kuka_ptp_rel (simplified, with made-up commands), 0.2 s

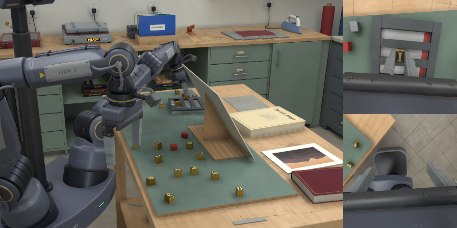R joints -16 13 11 77 -20 99 25, 415 -160 1127, 0 0 -100, 0 -100 0, 110. L joints 69 41 -52 39 56 83 -70, 151 832 942, 29 18 -94, 53 -85 0, 17. Torso joints 434. Base. Camera 930 -982 1587, -40 84 -36, 90 43 0

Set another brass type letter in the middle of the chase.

L: PTP_REL {A1 0.01, A2 0.17, A3 0.16, A4 0.26, A5 0.00, A6 -0.36, A7 -0.19}
L: GRIP(0.2)
